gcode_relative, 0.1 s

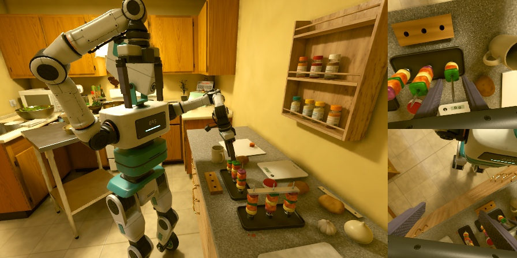R 324 -185 1383, 0 0 -100, 0 100 0, 128. L 493 215 1029, 20 17 -97, -63 77 0, 46. Base. Camera 779 -590 1487, -51 79 -33, 84 54 -2

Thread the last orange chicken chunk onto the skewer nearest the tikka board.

T2 G91 G1 X-0.2 Y1.7 Z21.2 A-0.1 B0.1 C0.3 S46.3
